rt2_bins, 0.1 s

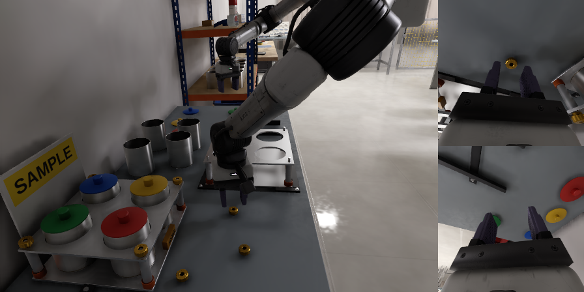R 399 -313 180, 0 0 -100, 89 46 0, 59. L 410 321 50, 0 0 -100, 99 11 0, 39. Base. Camera 421 908 471, 3 -91 -42, -100 0 -5

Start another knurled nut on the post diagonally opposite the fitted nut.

0 128 128 128 128 128 128 94 128 128 125 128 128 128 149 128 128 128
